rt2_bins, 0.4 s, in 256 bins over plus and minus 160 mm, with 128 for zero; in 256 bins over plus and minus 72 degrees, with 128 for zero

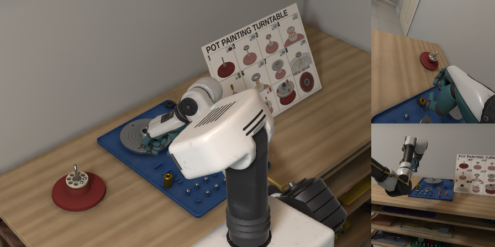R 560 -277 878, 1 -1 -100, 75 66 0, 10, tips 18 29 106, 17 65 108, 7 43 74, -10 40 66, -22 39 60. Base. Camera -365 501 1930, 58 -54 -62, -68 -73 0

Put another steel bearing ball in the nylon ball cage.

0 79 81 128 128 128 134 229 128 128 128 128 128 128 128 128 128 128 128 128 128 128 128 128 128 128
